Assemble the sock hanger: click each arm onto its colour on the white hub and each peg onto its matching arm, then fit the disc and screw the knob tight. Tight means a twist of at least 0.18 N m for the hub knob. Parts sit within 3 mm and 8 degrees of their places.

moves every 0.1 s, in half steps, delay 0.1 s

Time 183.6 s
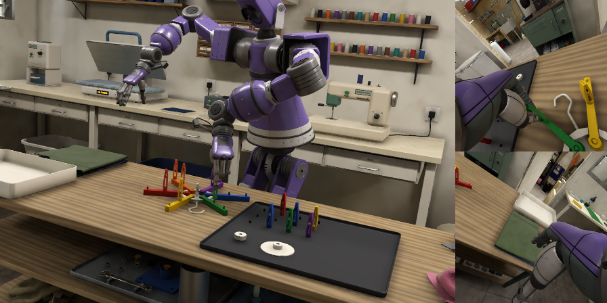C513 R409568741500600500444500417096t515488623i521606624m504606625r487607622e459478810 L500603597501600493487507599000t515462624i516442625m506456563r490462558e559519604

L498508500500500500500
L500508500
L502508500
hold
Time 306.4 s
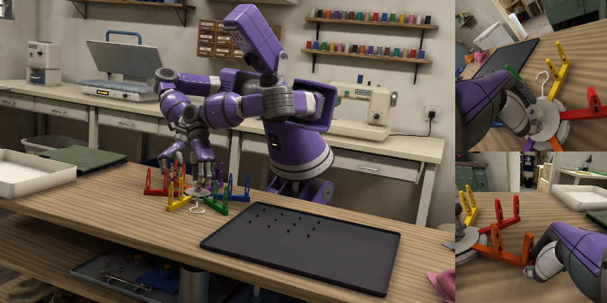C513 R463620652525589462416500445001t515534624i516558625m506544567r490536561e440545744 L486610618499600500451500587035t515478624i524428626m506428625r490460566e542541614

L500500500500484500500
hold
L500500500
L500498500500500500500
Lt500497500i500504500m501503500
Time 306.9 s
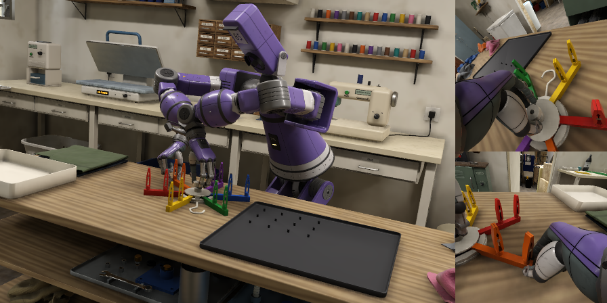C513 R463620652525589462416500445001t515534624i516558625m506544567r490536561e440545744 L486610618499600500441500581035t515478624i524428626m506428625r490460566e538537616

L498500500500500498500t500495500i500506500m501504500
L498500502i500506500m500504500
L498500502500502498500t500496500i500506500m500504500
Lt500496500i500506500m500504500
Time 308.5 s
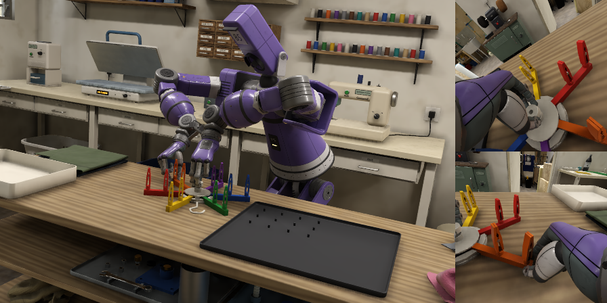C513 R463620652525589462416500445001t515534624i516558625m506544567r490536561e440545744 L486610618500600500531500595019t516471624i524437625m505435624r490460558e555533610

L502506498500584500500
L502506498502584500500r500499499e577522487
L502506498502582500500
L502508498500578498500e550522494
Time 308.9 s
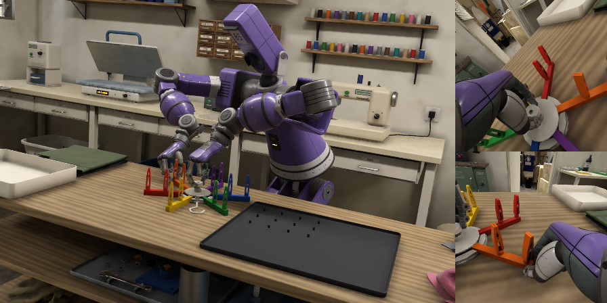C513 R463620652525589462416500445001t515534624i516558625m506544567r490536561e440545744 L486610618500600500582500558019t516471624i523437626m505435624r490459557e572535606

L502508498500574498500t501468486r499499499
L502508498502568500500
L500508498502566500500
L500508498500562500500e501526496
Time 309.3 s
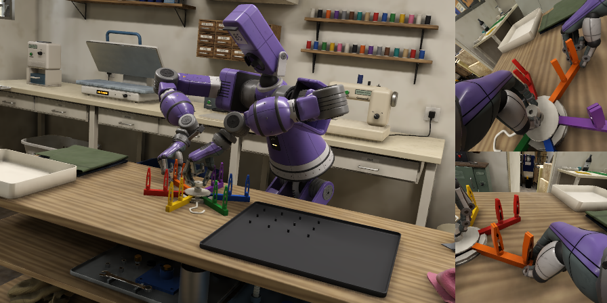C513 R463620652525589462416500445001t515534624i516558625m506544567r490536561e440545744 L486610618500600500600500506019t515470624i523437626m505435624r489457556e579536606

Re500498500 L498508498500562500500e499550494
L501508496500570498500e485554495
L500508498502578498500e470546497
L500508498502582500500e451532500
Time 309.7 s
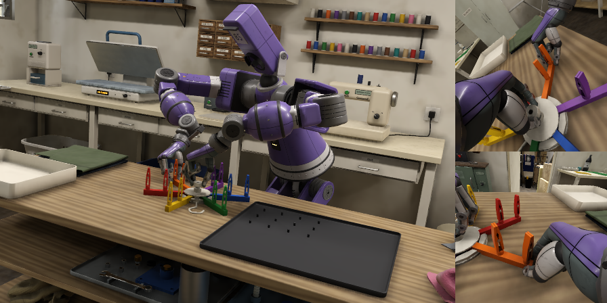C513 R463620652525589462416500445001t515534624i516558625m506544567r490536561e440545744 L486610618500600499592500460019t515471624i524437626m505435624r489457556e579544605

L500506500500584500500
L498508500500586498500
L498508500500584498500
L500508500500584498500e414510518
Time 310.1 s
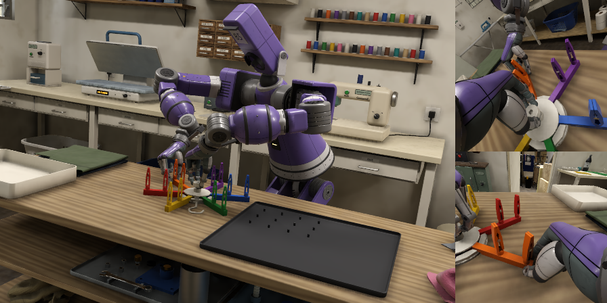C513 R463620652525589462416500445001t515534624i516558625m506544567r490536561e440545744 L486610618499600500551500414019t515471624i523438625m505435624r489457556e567549605

L500508500500584498500e417506522
L498506502500584498500e416506528
L498506502500584498500e421502533
L500508502500582498500
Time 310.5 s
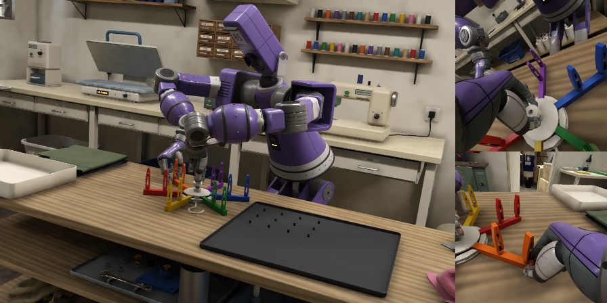C513 R463620652525589462416500445001t515534624i516558625m506544567r490536561e440545744 L486610618499600500491500400019t515471624i523438625m505435624r489457556e550551610

L500506502500576498500e435496534
L500506502500560498500
L499506504498542500500
L499506504498522500500
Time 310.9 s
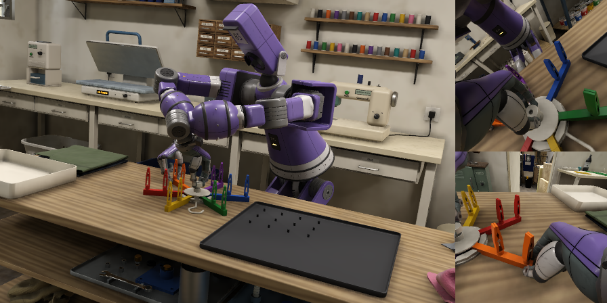C513 R463620652525589462416500445001t515534624i516558625m506544567r490536561e440545744 L486610618500600501442501419019t515471624i523438625m505435624r489457556e537550616

hold
hold
L500504502t500478493i499511496m500509497
L500500502t500495499i500503499m500502499
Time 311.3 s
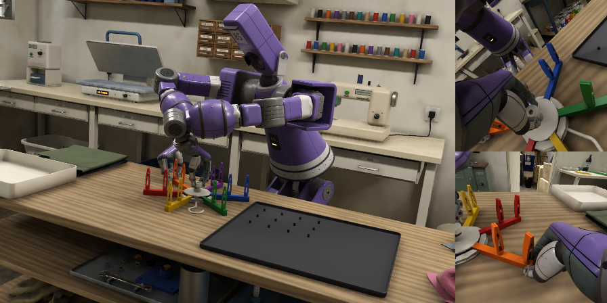C513 R463620652525589462416500445001t515534624i516558625m506544567r490536561e440545744 L486610618500600500434500425019t515471624i523438625m505436624r489457556e536550617

Lt500501500i500499500m500499500
L500500502500496500500t500501500i499498500m500499500
L498500502500486500500t500501500i499498500m500498500
L498500500502474498500t500501500i499498500m500498500
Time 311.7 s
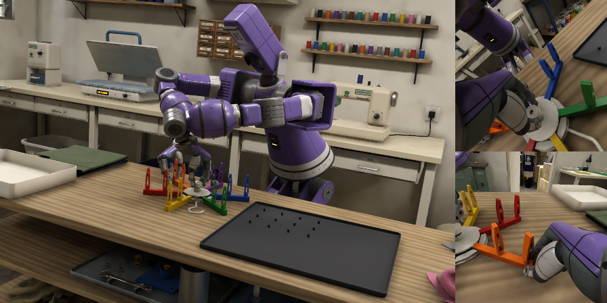C513 R463620652525589462416500445001t515534624i516558625m506544567r490536561e440545744 L486610618500600500435500424024t515474624i524436626m505434625r489457556e536550617

L498500500502452500500t500505500i500493500m500494500r500501502
L498500500500428500500i500492500r501502506e551496472
L502500500500408500500t500503500m501498500r501503507
L502500498500398500500i500499500m501500501r500501506
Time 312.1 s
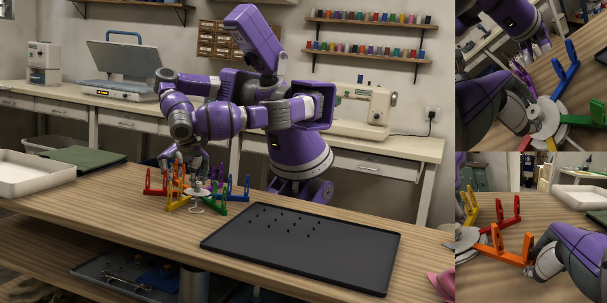C513 R463620652525589462416500445001t515534624i516558625m506544567r490536561e440545744 L485610618500600500465500406034t515478624i524429626m505429625r490458558e542550613

L502498498500390502500r500500504e610492462
L502498500500390502500r500500503
L502498500502388502500i500501500e601478481
L500500500502392502500
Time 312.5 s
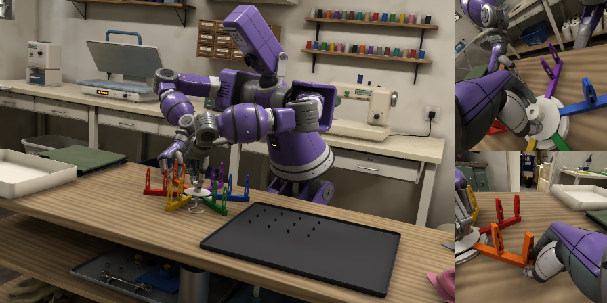C513 R463620652525589462416500445001t515534624i516558625m506544567r490536561e440545744 L486610618501600499541499409035t515478624i524428626m506428626r490460565e563549606

L500500500502408502500e563466497
L502502502502420502500
L502498500500430502500e528456505
L502500500500432500500
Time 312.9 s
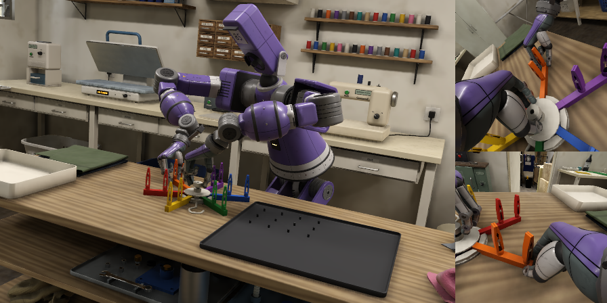C513 R463620652525589462416500445001t515534624i516558625m506544567r490536561e440545744 L486610618500600500591500458035t515478624i523428626m506429626r490460566e577542605

L500500502500436500500e510486502
L499500504500440500500e509518497
L500500500500432500500e505534495
L498500498500418502500
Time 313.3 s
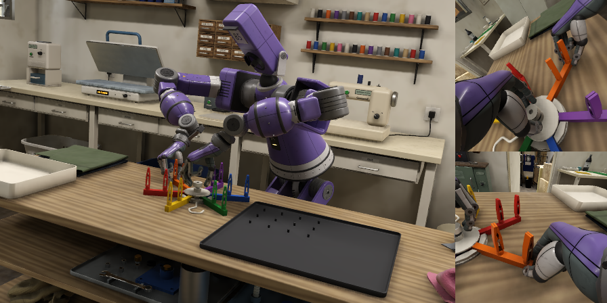C513 R463620652525589462416500445001t515534624i516558625m506544567r490536561e440545744 L486610618501600500600499504035t515478624i523428626m506429626r490460566e580538605

L498498498500406502500
L498496500500398502500
L498500500498394500500e409500509
L498500500498392500500
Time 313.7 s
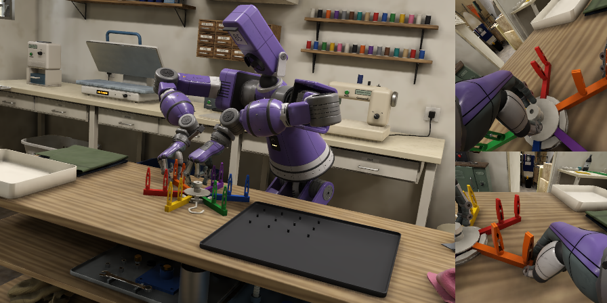C513 R463620652525589462416500445001t515534624i516558625m506544567r490536561e440545744 L486610618500600501575500566035t515478624i524429626m506429626r490460566e573543605

L498500500498390500500e392504524
L500502500500390498500
L500500502500394498500e411506531
L502502502501402496500e417488536
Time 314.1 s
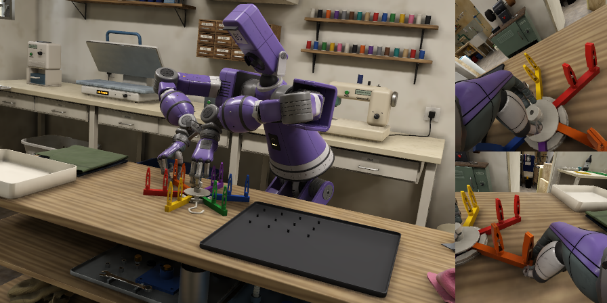C513 R463620652525589462416500445001t515534624i516558625m506544567r490536561e440545744 L485610618498600500505500600035t515478624i524429626m506429626r490460566e552544609

L500500502499420496500e431466537
L500498502498444498500e454464529
L500498500500464500500e473472518
hold
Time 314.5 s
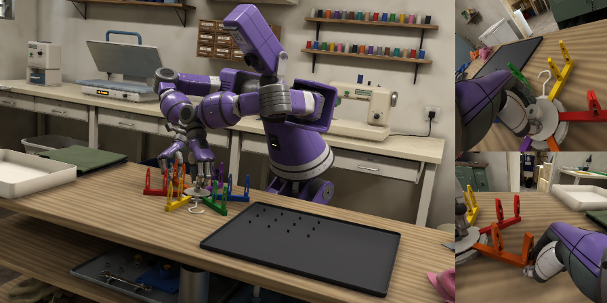C513 R463620652525589462416500445001t515534624i516558625m506544567r490536561e440545744 L485610618500600499447501585035t515478624i524429626m506429626r490460566e538539616

L500500500500496498500
L500498500
hold
hold
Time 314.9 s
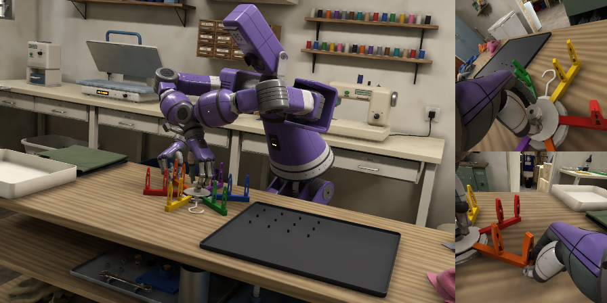C513 R463620652525589462416500445001t515534624i516558625m506544567r490536561e440545744 L486610618500600499441501581035t515478624i524429626m506429626r490460566e537538617

L500500500i500502500m500501500
Lt500495500i500506500m500506500
L500500498502502500500i500506500
Li500506500m500506500
Lt500496500i500506500m500506500
